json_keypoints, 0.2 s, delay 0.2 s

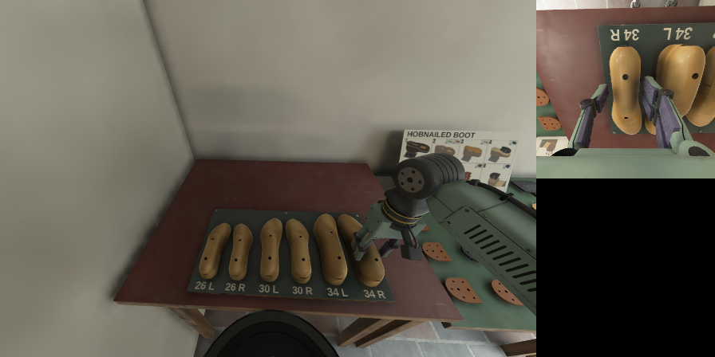R 482 -247 913, 0 0 -100, 3 100 0, 55. Base. Camera 241 3 1352, 76 3 -65, 4 -100 0
{"arm": {"points": [482.1, -247.6, 1033.2, 481.2, -285.0, 913.1, 483.4, -209.7, 913.2]}, "base": [0.0, 0.0, 0.000]}

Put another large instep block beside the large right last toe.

{"arm": {"points": [468.9, -234.6, 1107.8, 467.6, -284.0, 987.7, 470.4, -184.7, 987.9]}, "base": [-0.1, -0.1, 0.000]}
